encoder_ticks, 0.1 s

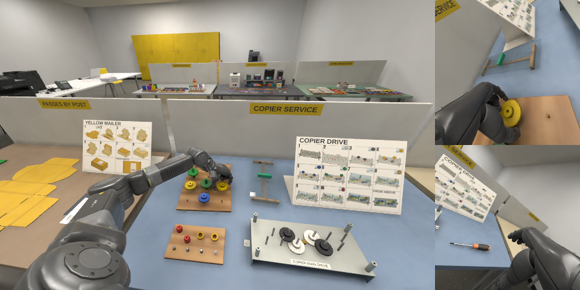R joints -31 63 45 131 57 -52 22, 406 -412 222, 42 2 -91, 91 5 42, 96, tips 15 -12 123, 21 106 124, 4 106 125, -13 107 122, -28 104 102. L joints 41 60 -41 84 76 -53 -14, 527 390 36, -1 -1 -100, -91 42 0, 42, tips 15 -7 124, 15 -86 125, 6 -44 74, -10 -40 66, -21 -39 59. Torso joints 294. Base. Head 38 30. Camera 82 56 608, 66 53 -53, 62 -79 -2
1698,2763,2559,3538,2697,1454,2299,96,15,-12,123,21,106,124,4,106,125,-13,107,122,-28,104,102,2509,2732,1580,3003,2912,1447,1886,42,15,-7,124,15,-86,125,6,-44,74,-10,-40,66,-21,-39,59,294,0,0,2048,2480,2388

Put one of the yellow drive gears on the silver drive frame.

1698,2763,2559,3538,2697,1454,2299,96,15,-12,123,21,106,124,4,106,125,-13,107,122,-28,104,102,2509,2733,1580,3003,2911,1447,1887,37,15,-11,124,15,-81,125,6,-44,74,-10,-40,66,-22,-39,59,294,0,0,2048,2480,2389
